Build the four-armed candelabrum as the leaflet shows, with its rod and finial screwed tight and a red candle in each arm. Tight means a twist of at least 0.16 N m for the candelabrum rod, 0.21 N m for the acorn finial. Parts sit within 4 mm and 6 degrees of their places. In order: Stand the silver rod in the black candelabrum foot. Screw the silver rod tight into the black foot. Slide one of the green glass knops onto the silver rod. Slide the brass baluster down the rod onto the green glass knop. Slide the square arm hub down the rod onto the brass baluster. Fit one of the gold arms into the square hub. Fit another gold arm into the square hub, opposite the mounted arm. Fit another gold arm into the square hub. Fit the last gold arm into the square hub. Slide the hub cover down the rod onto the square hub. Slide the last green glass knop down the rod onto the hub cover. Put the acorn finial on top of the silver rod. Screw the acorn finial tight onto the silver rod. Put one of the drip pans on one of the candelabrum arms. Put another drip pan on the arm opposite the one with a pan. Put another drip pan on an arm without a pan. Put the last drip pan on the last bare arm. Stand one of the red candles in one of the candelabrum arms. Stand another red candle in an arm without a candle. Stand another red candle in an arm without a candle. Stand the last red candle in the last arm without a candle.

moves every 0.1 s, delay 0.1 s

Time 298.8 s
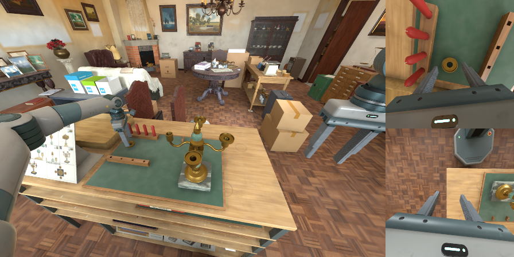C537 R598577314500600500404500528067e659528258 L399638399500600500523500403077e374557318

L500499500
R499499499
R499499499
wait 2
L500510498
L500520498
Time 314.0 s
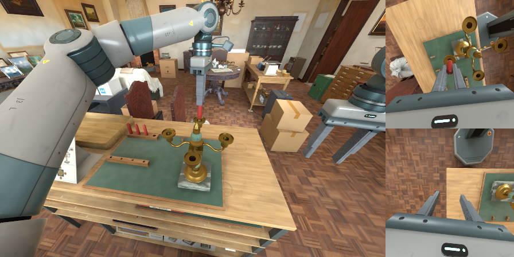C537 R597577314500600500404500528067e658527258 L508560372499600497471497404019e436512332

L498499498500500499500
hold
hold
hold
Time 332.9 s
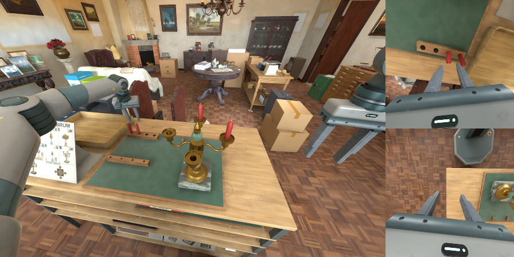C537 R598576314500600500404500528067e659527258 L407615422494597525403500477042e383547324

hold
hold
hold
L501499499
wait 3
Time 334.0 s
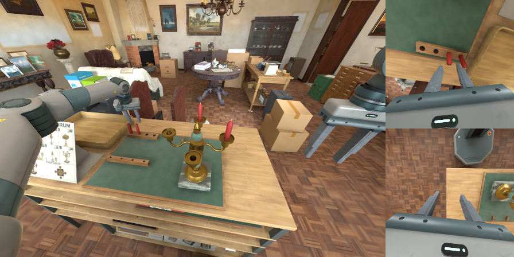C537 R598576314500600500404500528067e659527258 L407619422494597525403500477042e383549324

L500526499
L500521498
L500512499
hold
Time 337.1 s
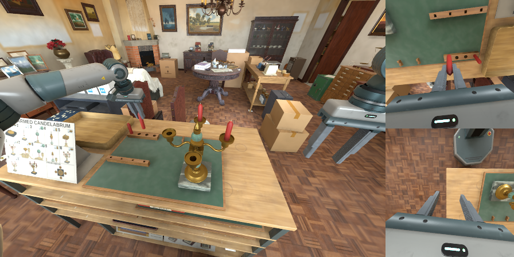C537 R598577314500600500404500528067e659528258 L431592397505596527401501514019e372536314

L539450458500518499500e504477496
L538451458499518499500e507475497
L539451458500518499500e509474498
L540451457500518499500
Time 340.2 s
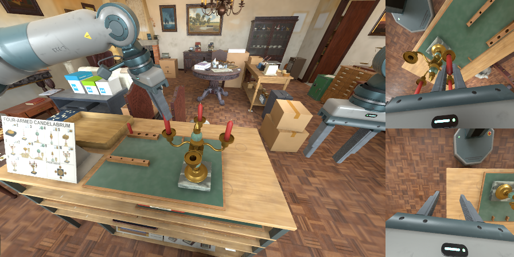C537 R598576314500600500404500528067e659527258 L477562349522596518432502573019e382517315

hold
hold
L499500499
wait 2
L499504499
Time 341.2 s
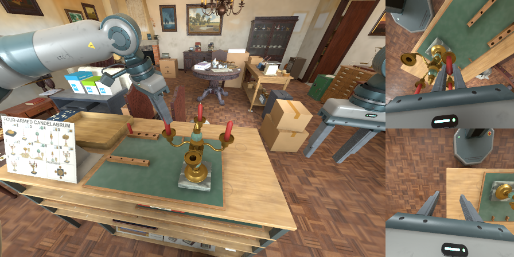C537 R598576314500600500404500528067e659527258 L477567349522596518432502573019e381519316

L500510498e499503501
hold
hold
L499502499
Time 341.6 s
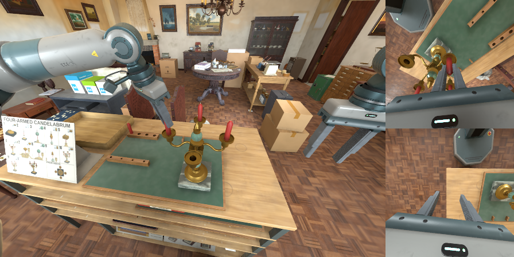C537 R598577314500600500404500528067e659527258 L477570349522596518432502573019e381521316

hold
hold
L499502499500500500514
L499501499500500500512
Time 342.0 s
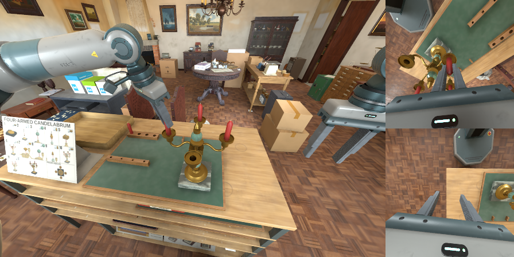C537 R598577314500600500404500528067e659527259 L477570349522596518432502573019e380521316

hold
hold
hold
hold
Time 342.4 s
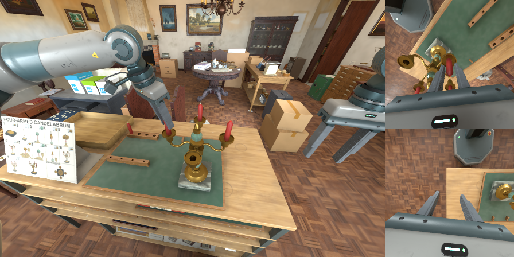C537 R598577314500600500404500528067e659527258 L477571349522596518432502573031e380521316

hold
L499490499
L499479499
L497465501500499500500
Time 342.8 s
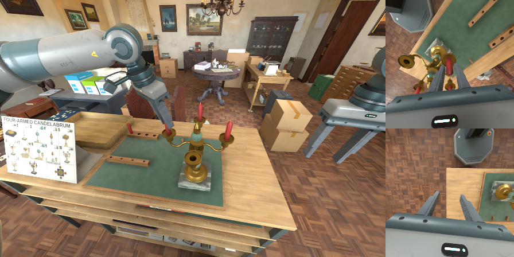C537 R598577314500600500404500528067e659527258 L477570349522596518432502573031e380521316

L493457504500497500500
L480460516500493500500
L467469528500489500500e492491490
L456480537500486500500e488497489
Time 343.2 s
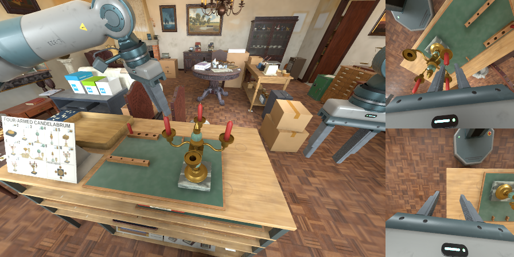C537 R598577314500600500404500528067e659527259 L473557352521596519428502570031e381516314

L451487541500485501511e487500490
L450496542500484501500e488506493
L452505541500484501500e489509496
L453517540501484501500
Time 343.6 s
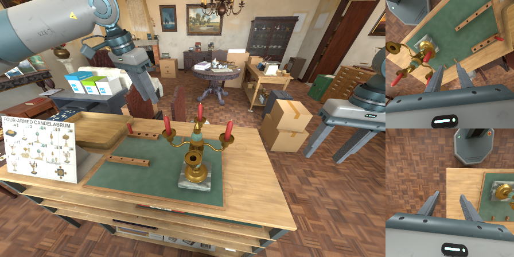C537 R598577314500600500404500528067e659527258 L458553365518596521418503557042e377515311

L455527539501484501500
L456534538501484501500
L456538538500484501500
L457540537500484501500
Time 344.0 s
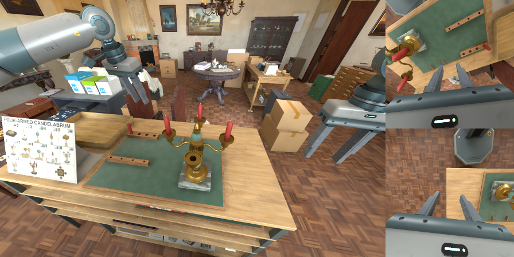C537 R598577314500600500404500528067e659528258 L444562379513596524409502541042e373521310

L457540537500484501500
L457541536501484501500e496519503
L457541536501484501500
L457540536501485500500
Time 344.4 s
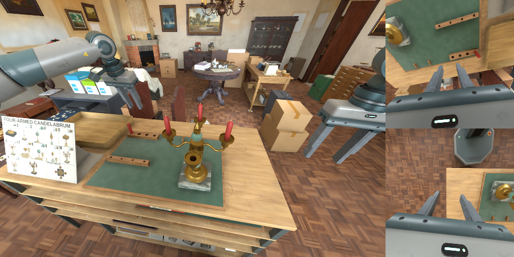C537 R598577314500600500404500528067e659527258 L430576391508596525403502523042e371528310

L457540537501485500500
L457540537501485501500
L458541537500484501500
L458540537500484501500
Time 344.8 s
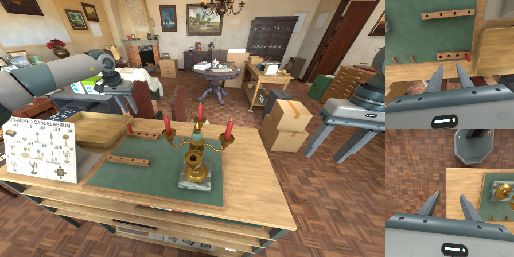C537 R598576314500600500404500528067e659527258 L415589404503597526400501506042e371534312

L459540537501484501500
L458540537501484501500
L460540535501485501500
L465540530501487501500
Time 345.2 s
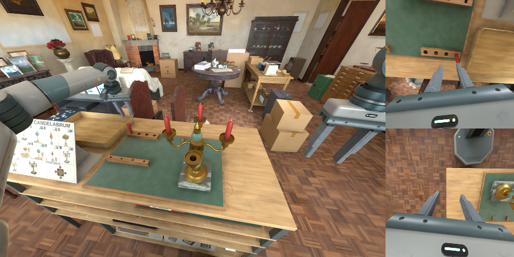C537 R598576314500600500404500528067e659527258 L402603416498597525401501488042e375541317

L473538523501490501500
L484527514
L493514506
hold
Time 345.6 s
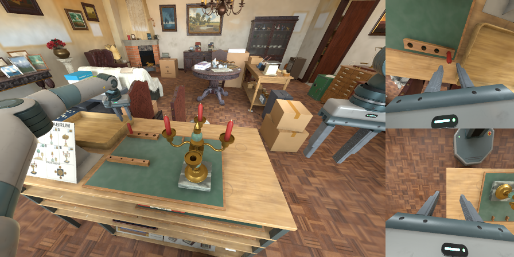C537 R598576314500600500404500528067e659527258 L393614424494597525403500477042e381548322

hold
hold
hold
hold
hold
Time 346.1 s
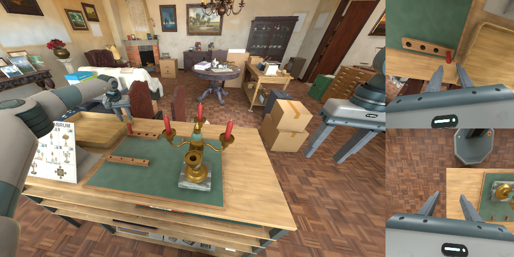C537 R598576314500600500404500528067e659527258 L393615424494597525403500477042e381549323

L501499499
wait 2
L501510498
L501522498
L501530498
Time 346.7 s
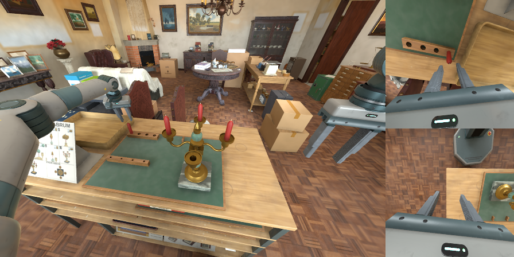C537 R598576314500600500404500528067e659527258 L393617424494597525403500477042e381549323

L501531498
L500526498
L500520498
L500512499
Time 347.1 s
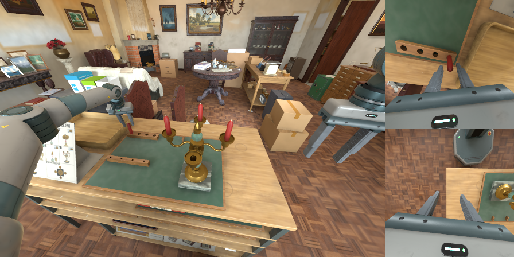C537 R598576314500600500404500528067e659527258 L394627424494597525403500477042e381554323

L500506499
hold
L500500499500500500473
hold
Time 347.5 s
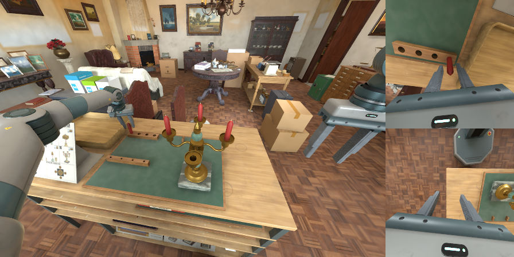C537 R598576314500600500404500528067e659527258 L394629424494597525403500477042e381556323

hold
hold
hold
L500499498500500500495
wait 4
L500490499
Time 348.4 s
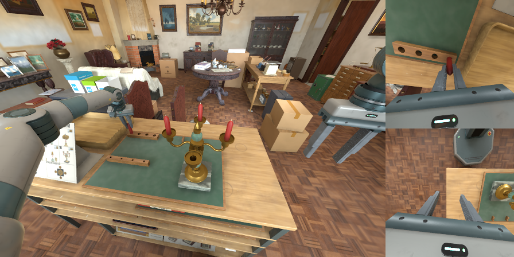C537 R598576314500600500404500528067e659527258 L394629424494597525403500477019e381556323

L500481498e503489502
L502472495500501500500
L506468489500503500500
L515465476500508500500
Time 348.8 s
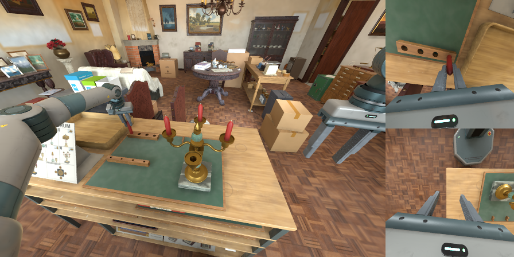C537 R598577314500600500404500528067e659528258 L394625424494597525403500477019e381553322

L523460463500513499500
L529458453500517500500
L531456448500519499500
L532456446499520500500
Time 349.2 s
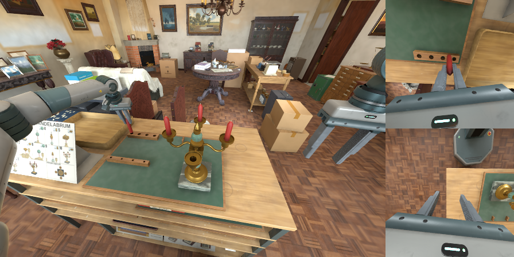C537 R598577314500600500404500528067e659528258 L400613414497596527401499489019e372547316

L532456447499520500500
L533457447499520500500
L533457447499519500500e486480480
L533456446499519500500
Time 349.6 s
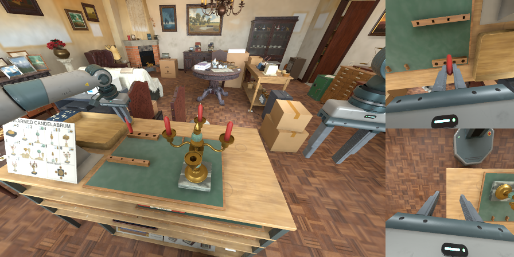C537 R598577314500600500404500528067e659528258 L412597395503596527401499514019e363541307

L532456446499519500500
L533456447499520500500
L533457447499520500500
L533458447499520500500
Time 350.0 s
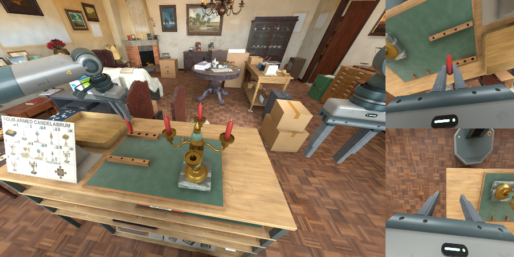C537 R598576314500600500404500528067e659527258 L423583378508596526406498535019e359534301

L534459447499520500500
L538462449500520500500e504480497
L543467451500519500500e508480502
L549474453499519500500e514479508
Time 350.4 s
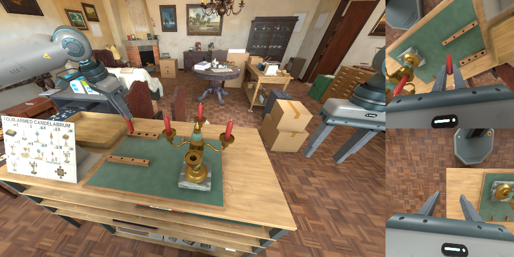C537 R598576314500600500404500528067e659527259 L434570361513596524417498555019e358529297

L555480455499520500500e519481514
L559485457499520500500e524482519
L562488458500520499500e528482522
L563489458500520499500e532481523
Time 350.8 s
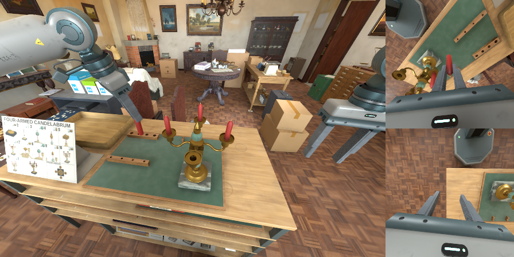C537 R598577314500600500404500528067e659527259 L452563347517596521430497572019e363522301

L562490458500520499500e535481524
L562489458500520499500e540479524
L562490458500520500500e544479526
L563490459500520499500e548479525
